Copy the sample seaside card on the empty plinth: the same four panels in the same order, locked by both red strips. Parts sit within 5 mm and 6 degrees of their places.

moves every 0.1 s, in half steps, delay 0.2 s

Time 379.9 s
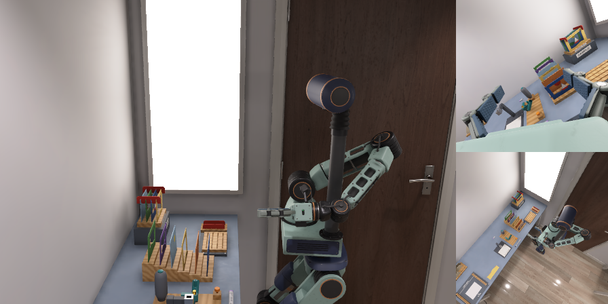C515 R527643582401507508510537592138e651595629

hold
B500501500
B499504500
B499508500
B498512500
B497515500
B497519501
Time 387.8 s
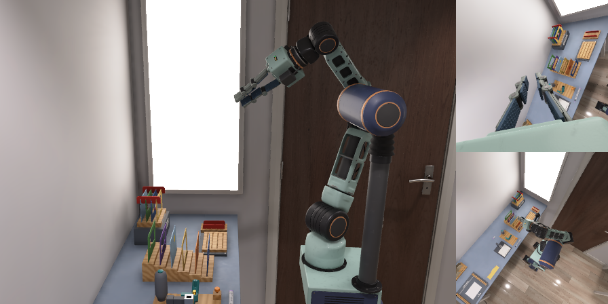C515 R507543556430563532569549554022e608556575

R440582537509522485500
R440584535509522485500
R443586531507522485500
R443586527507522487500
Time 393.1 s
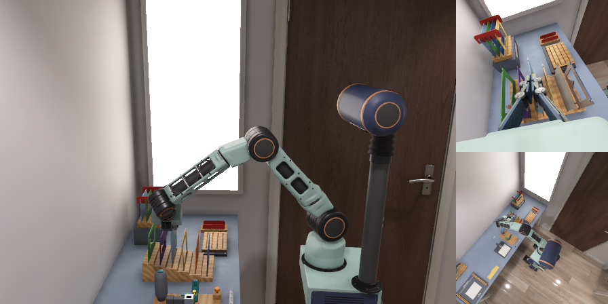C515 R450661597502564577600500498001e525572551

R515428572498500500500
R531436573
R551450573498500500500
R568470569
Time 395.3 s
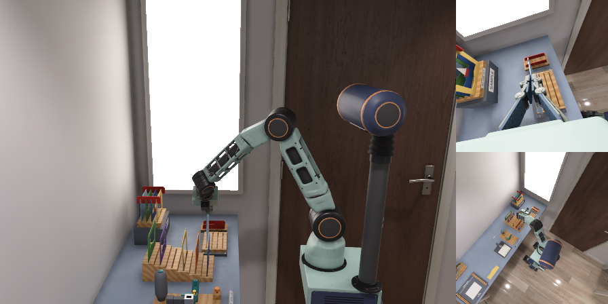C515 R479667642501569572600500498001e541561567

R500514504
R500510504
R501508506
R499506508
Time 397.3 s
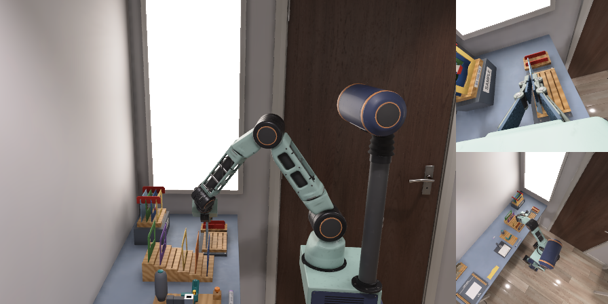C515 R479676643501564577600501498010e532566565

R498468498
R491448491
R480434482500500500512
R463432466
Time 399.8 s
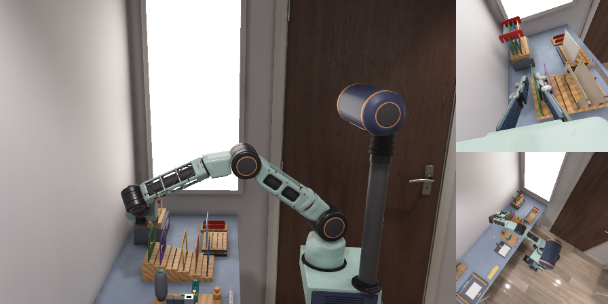C515 R430658595501562579600500498020e511586549

R500518500
hold
hold
R500500500500500500480
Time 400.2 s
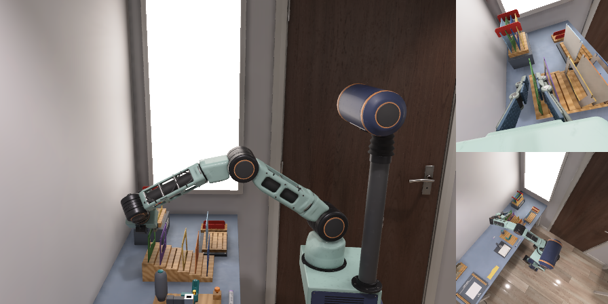C515 R429664595501562579600500498020e510589549

hold
hold
hold
hold
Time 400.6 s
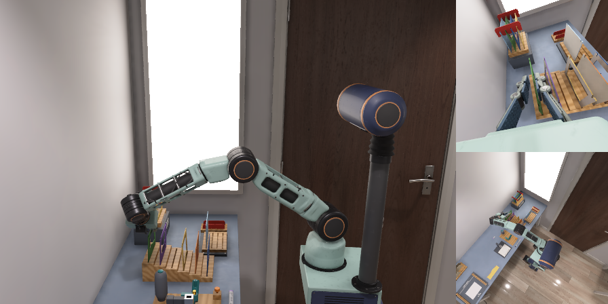C515 R429664595501562579600500498011e510589549

hold
R500496500
R500482500
R500462502
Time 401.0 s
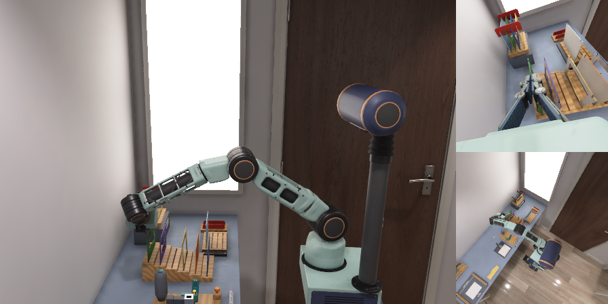C515 R429664595501562579600500498001e510589549

R500444516
R503430534498500500500
R503422555
R506420565
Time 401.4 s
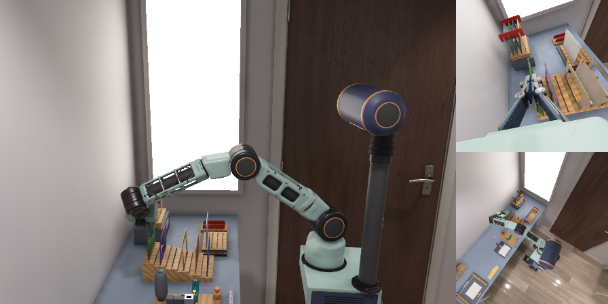C515 R429657596501562579600500499001e512586550

R517422572498500500500
R533430571
R558448566
R579464556500500500500
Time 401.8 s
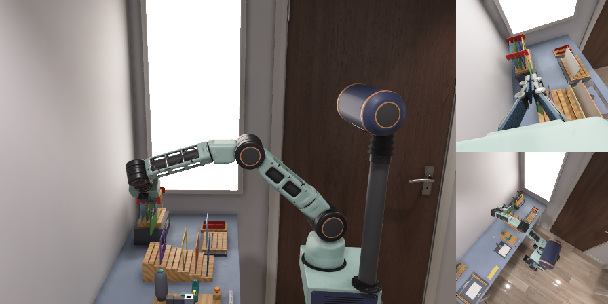C515 R432638612501564577600500499001e519576558

R596480547498500500500
R601494538
R601500532498502498500
R603502532496502498500
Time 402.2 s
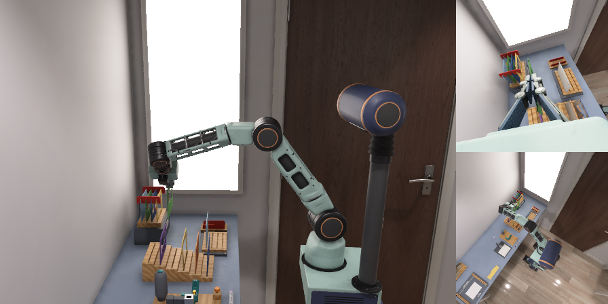C515 R447631622500564577600501499001e532566561

R603508536
R597518535496502500500
R581544534
R563570534
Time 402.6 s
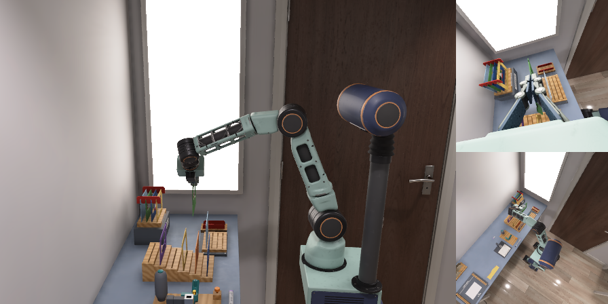C515 R470632630500565576600500499001e551556563

R537590530498500500500
R516600524496500500500
R504600520
R500594518498500500500
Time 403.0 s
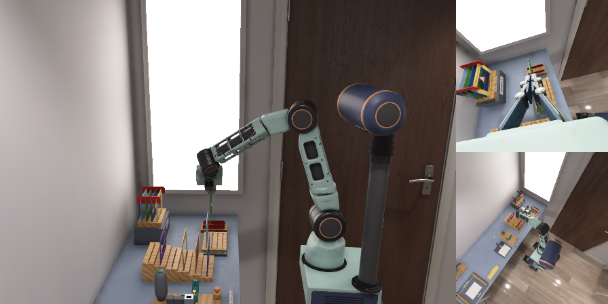C515 R484646638501566575600501499001e556555565

R501570512
R501546508
R500522504
R500506502498500500500
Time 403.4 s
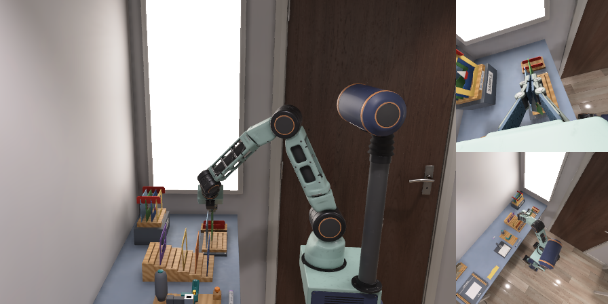C515 R484667642501567574600500498001e543560567

hold
hold
hold
hold
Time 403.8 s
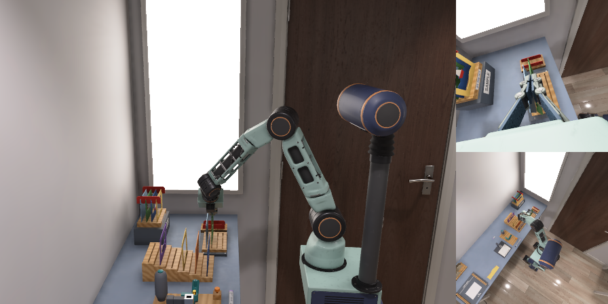C515 R484668642501568573600500498001e543560567

R500508502
R502518504502500500500
R501518506
R500510504
R497506506
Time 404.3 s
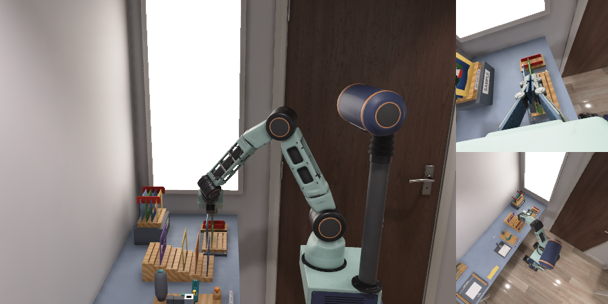C515 R485671643501567574600500498001e540561567

R497504510
R499506510
R501508506
R500512500504498500500
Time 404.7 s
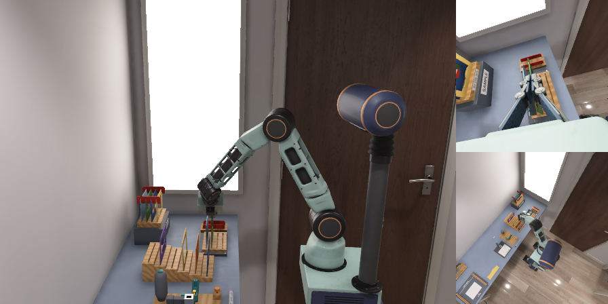C515 R484672644501567574600500498001e539562568

R501516492508500501500
R499516488512500499500
R499514488510500499500
R501508492
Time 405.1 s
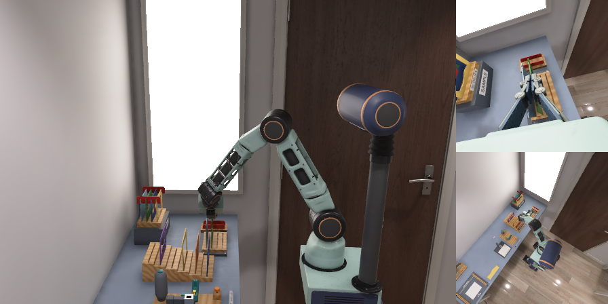C515 R484675644501565576600501499001e537563567

R500502496502500500500
hold
hold
R500500500498500500510
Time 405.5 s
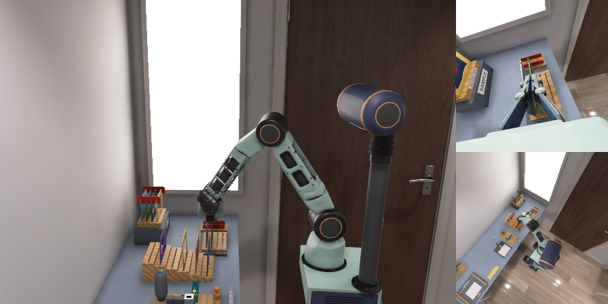C515 R484676643501561579600500499001e534565565

R500500500500500500503
R500498500
R500484500500500500500
R500462498
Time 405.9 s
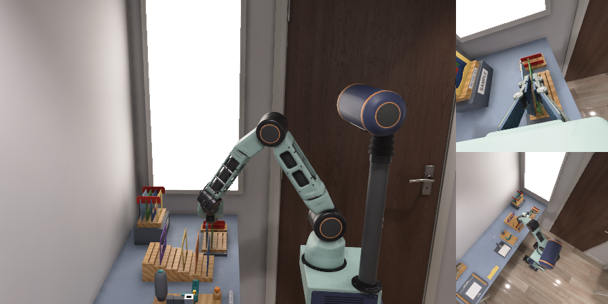C515 R484676643501561579600500499008e534565565

R499438488498500500500
R498424474498500500512
R497432451496500500500
R493454429
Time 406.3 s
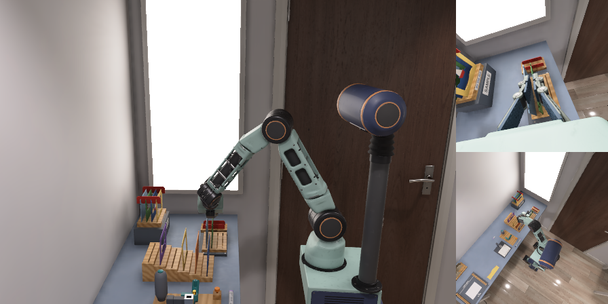C515 R484669641501562579600500499008e540561565

R490490411498502500500
R491522401496502500500
R496536397496500500500
R497538399496500500500
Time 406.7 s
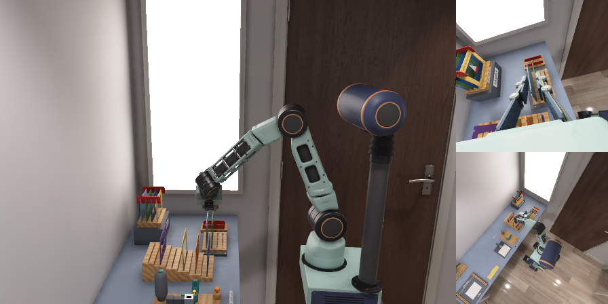C515 R483659627500564577600501499020e549557562

R499538405496500500500
R498536413496500500500
R498528436496502500500
R498518458
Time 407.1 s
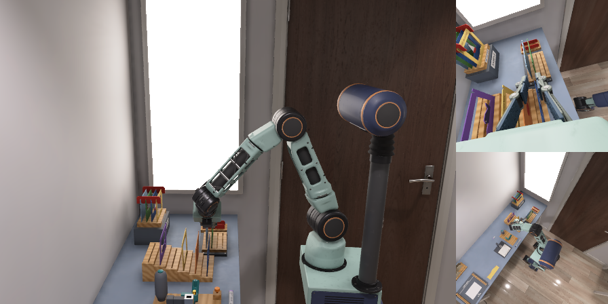C515 R482667604500566575600500499020e545559556

R500508480
hold
hold
hold
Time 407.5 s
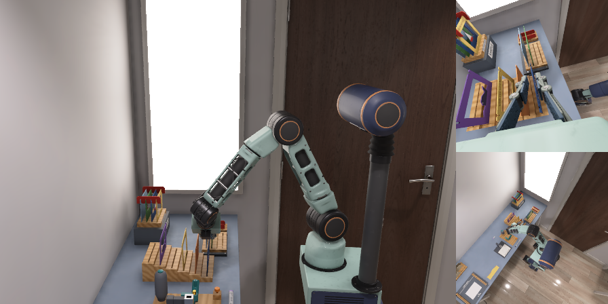C515 R482671594501567575600500498020e542561553

R496514502498500500500
R494528501
R496532502
R500530502
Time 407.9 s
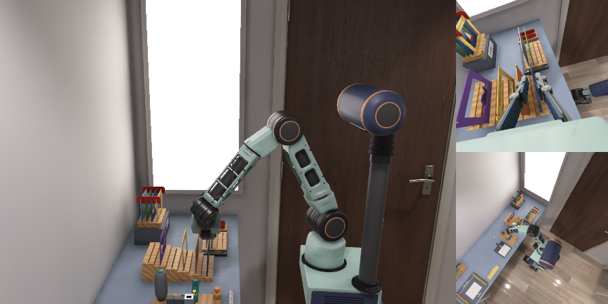C515 R482672594501567574600500498020e541561553

R500518500
R500506500
hold
R500498500498500500480
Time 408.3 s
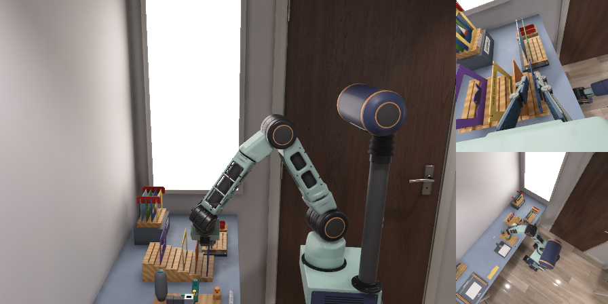C515 R481678595501567574600500498020e537564552

hold
R500500500
hold
hold
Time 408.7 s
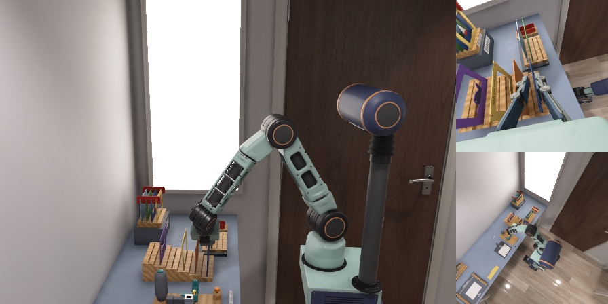C515 R482678595501568573600500498005e537563552

hold
R500498500
R500484500
R500466500
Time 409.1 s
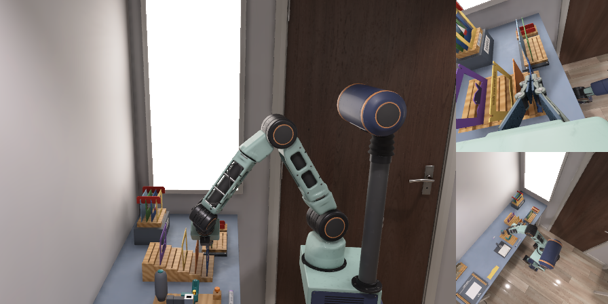C515 R482678595501568573600500498001e537563552

R502444502
R499428506
R501412512500500500500
R500404516498500500500
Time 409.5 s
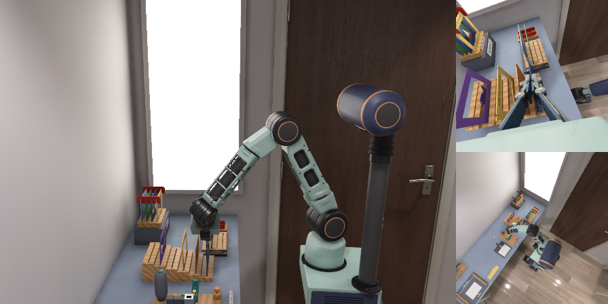C515 R482671595501568573600500499001e542561553

R504398518
R510402523498500500500
R523424536
R535452554498500500500
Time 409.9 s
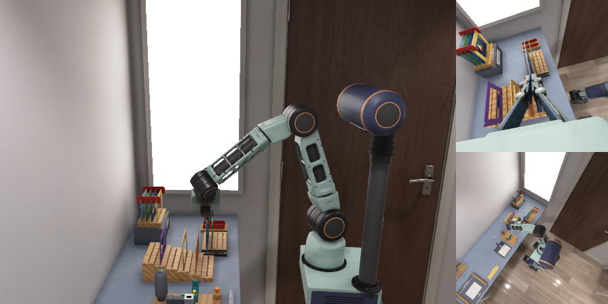C515 R482650598501569572600500499001e556555558

R532502569
R523542578
R510562581498500500500
R505566579
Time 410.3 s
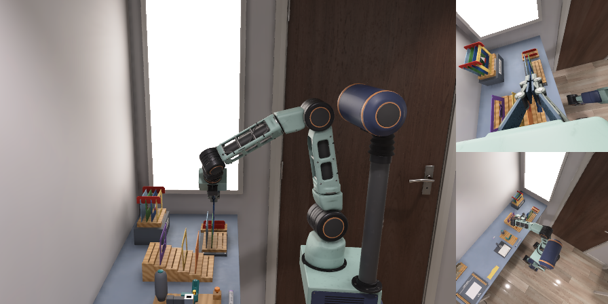C515 R488640609500571571600501499001e567552561

R503568577498500500500
R501568574498500500500
R501564574
R502558566498500502500
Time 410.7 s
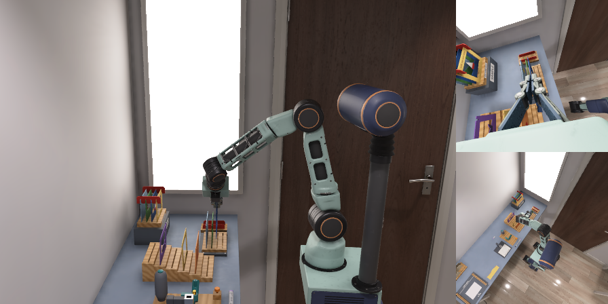C515 R489654626501572570600500499001e560554564

R501546550
R499528532498498502500
R499512514
R500504504
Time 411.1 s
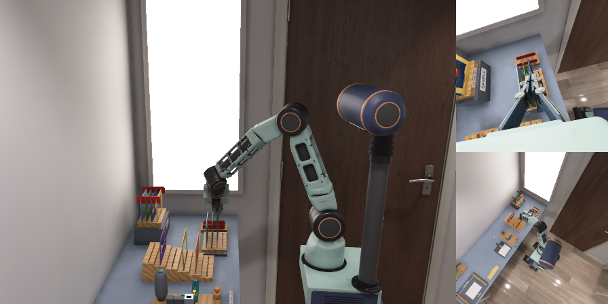C515 R490667641501573568600500498001e550557567

hold
hold
R502508502
R504516504
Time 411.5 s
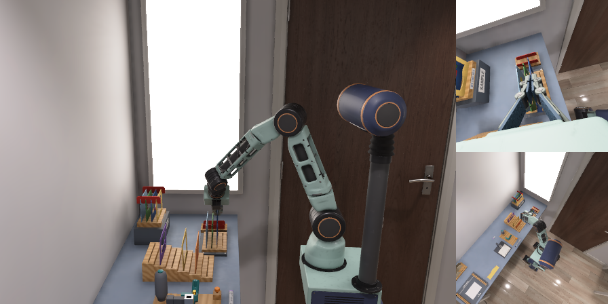C515 R490668643500573568600500499001e548558568

R501516506
R499510506
R497506508
R497506508
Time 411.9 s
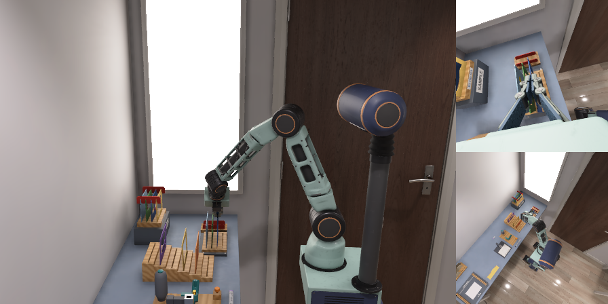C515 R490671643501573568600500499001e547558568

R499506508
R501508506
R500512500504500498500
R501516492510500499500
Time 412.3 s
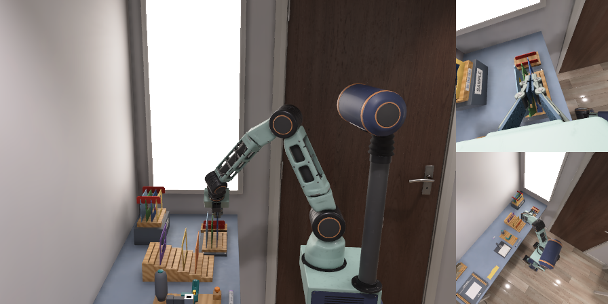C515 R490673645500573568600500499001e545559569

R499516488512500499500
R501512488510500499500
R499506492
hold
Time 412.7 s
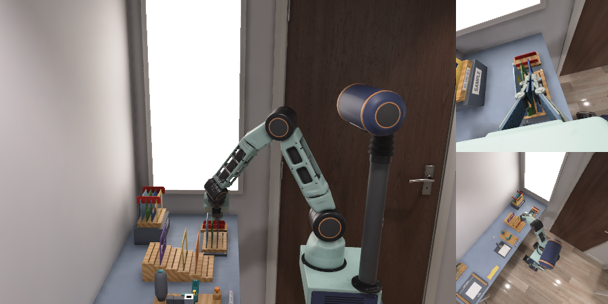C515 R490675644501569572600500499001e541561567

hold
hold
R500502500500500502510
R500502500500500500503
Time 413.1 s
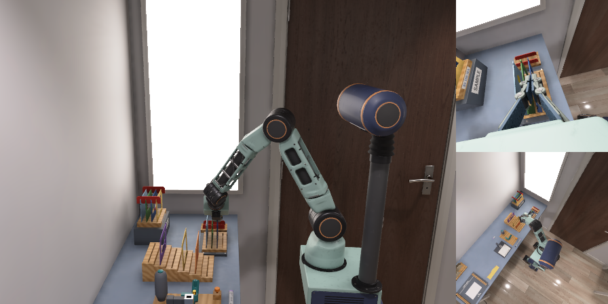C515 R490676643501568574600499499001e540562566

R502490500
R500472500
R497452488
R489438467
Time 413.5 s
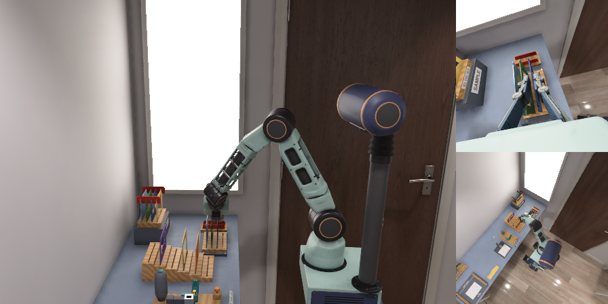C515 R490676643501568574600499499008e540561566

R475440443502502500512
R457460424
R442480412502500500500
R434492409502500500500
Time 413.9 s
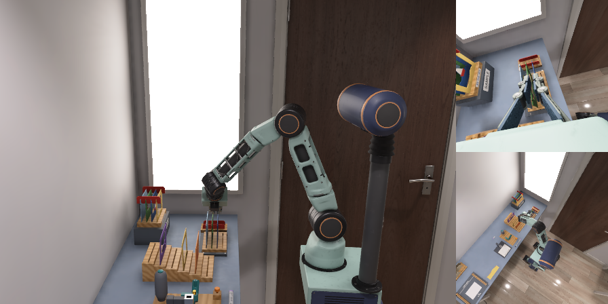C515 R487664636501567574600500499011e548558564

R434500413
R434504413502500500500
R438506412504500500500e452528459
R444512414
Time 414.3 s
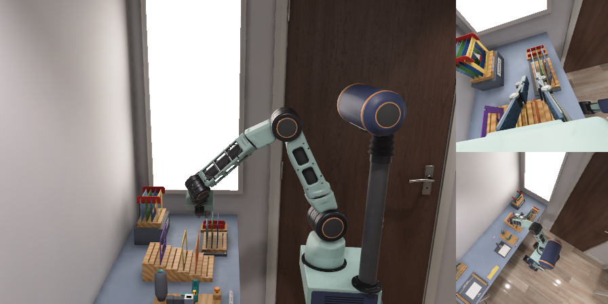C515 R472661614501566575600500498020e540562557

R459516428
R477520450500500500500
R490514473
R497508490
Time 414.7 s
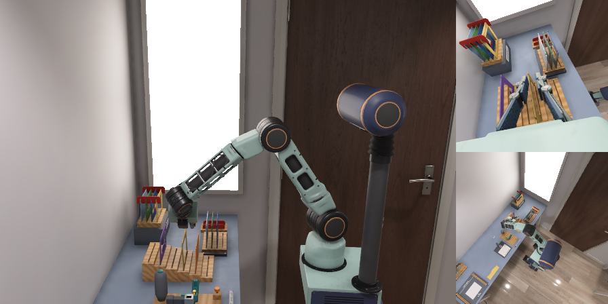C515 R462664597502565576600500498020e531567550

hold
hold
hold
R498512500
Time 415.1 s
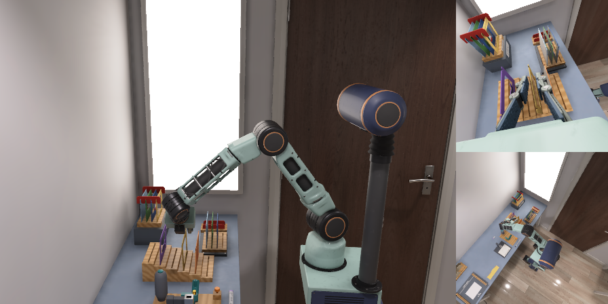C515 R461665595502565576600500498020e531568549

R496526500
R496532500
R498530500
R500518500
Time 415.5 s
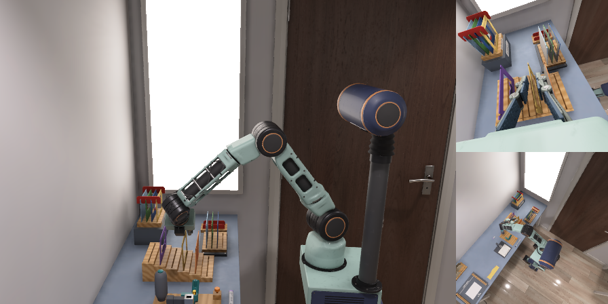C515 R461668595501565576600500498020e529569549

hold
hold
R500500500500500500480
hold
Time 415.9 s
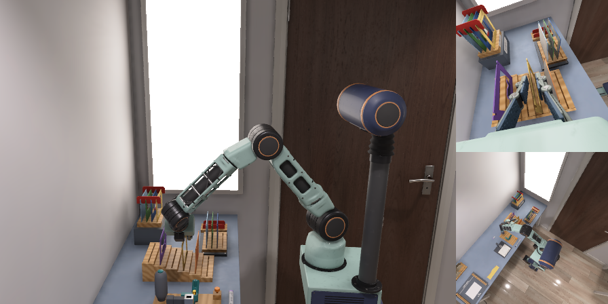C515 R461672595501565576600500498020e527571548

hold
hold
hold
hold
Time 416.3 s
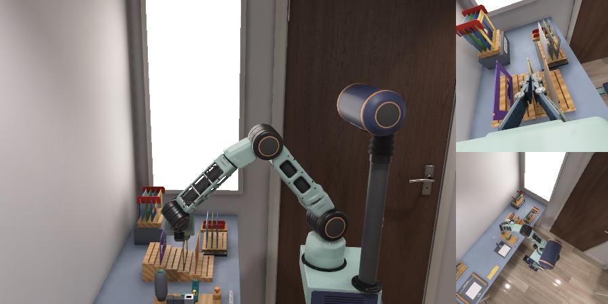C515 R461672595501565576600500498002e527571548

R500498500
R500482500
R500462500
R500440504
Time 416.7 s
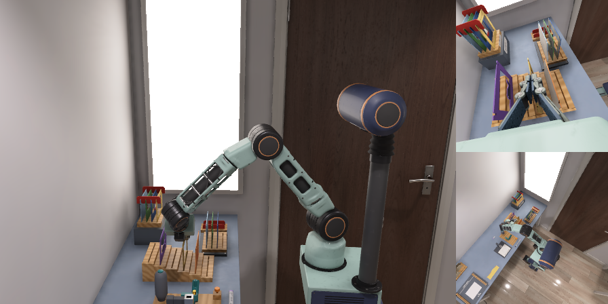C515 R461672595501565576600500498001e527571548

R499422508
R503406512498500500500
R506398517
R522400520
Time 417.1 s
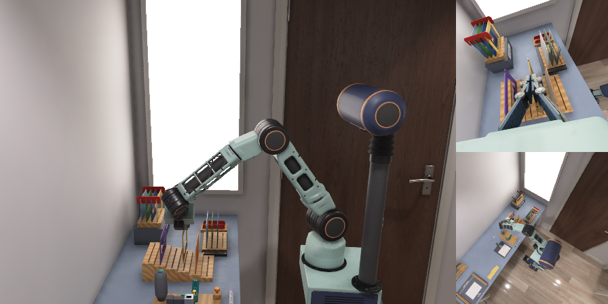C515 R460660595501565576600500498001e533566551

R542410522498500500500
R570436523
R592462525
R600490529498502500500
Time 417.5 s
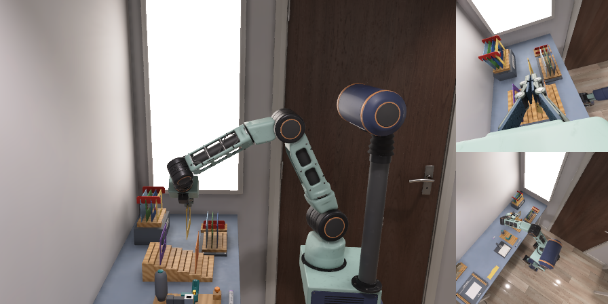C515 R465638599501567574600500499001e546559555

R599512535
R582534550496502498500
R562550562
R535564572498500498500
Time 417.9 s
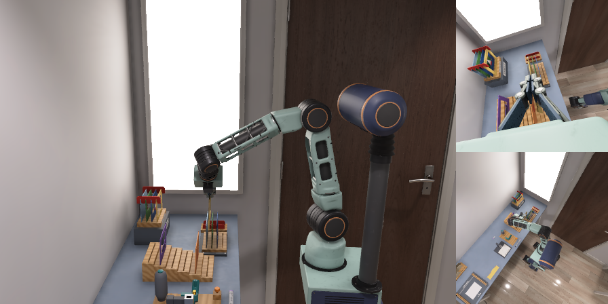C515 R486635606500568573600501499001e566552560

R515572576498500500500
R505576577
R501576576498500502500
R499572572498498502500
